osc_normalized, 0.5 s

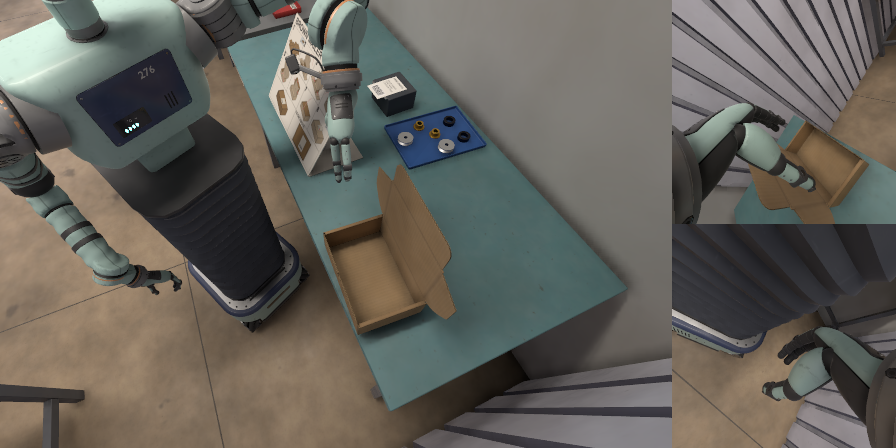R 101 -265 611, 4 -29 -96, 36 90 -26, 39, tips 13 13 105, 18 65 106, 4 65 106. L 469 165 1142, 0 0 -100, -75 66 0, 81, tips 13 7 104, 18 -86 105, 3 -86 105. Base. Camera 744 -124 1589, -35 35 -87, 74 68 -3

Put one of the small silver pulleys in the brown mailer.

[0.001, -0.002, -0.001, 0.000, 0.000, 0.000, 0.02, 0.000, 0.000, 0.000, 0.000, 0.000, 0.000, 0.000, 0.000, 0.000, 0.011, 0.247, -0.141, 0.000, 0.004, 0.208, -1.00, 0.000, 0.000, 0.000, 0.000, 0.000, 0.000, 0.000, 0.000, 0.000, 0.000, -0.001, 0.001]
